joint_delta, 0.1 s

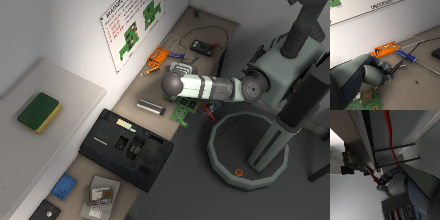R joints 34 5 68 74 -26 -31 13, 218 227 708, -36 66 66, 30 75 -59, 5, tips 13 29 104, 20 46 105, 6 46 105, -8 36 47. L joints 124 52 29 132 19 42 -2, 471 189 789, 21 -48 -85, -91 -41 1, 5, tips 12 -29 104, 20 -47 105, 5 -46 105, -8 -36 47. Torso joints 612. Base. Camera -184 821 1971, 38 -30 -87, -67 -74 -4

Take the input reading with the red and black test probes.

R502480507456490456494495t502512496i499494498m499495497r500500500 L500500500500500501500495t502487496i499505499m500505498r500500500 B500500500
